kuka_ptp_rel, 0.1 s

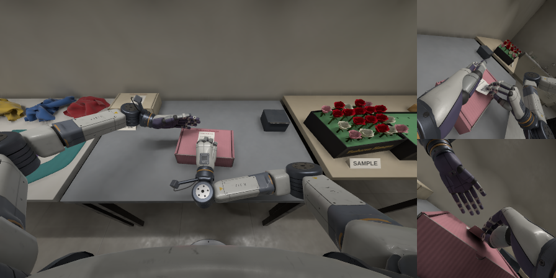R joints 49 16 -99 111 -47 -102 88, 504 17 111, 83 -9 -55, 56 4 83, 0, tips 16 42 124, 21 53 125, 4 52 125, -13 49 120, -28 51 109. L joints 75 49 -94 83 -21 55 166, 512 97 164, -64 -69 -34, -76 65 11, 30, tips 55 -104 74, 27 -143 97, 4 -153 102, -18 -145 98, -40 -123 85. Torso joints 665. Base. Head 0 50. Camera 127 0 593, 65 0 -76, 0 -100 0

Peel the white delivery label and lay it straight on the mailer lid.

L: GRIP(29.6)
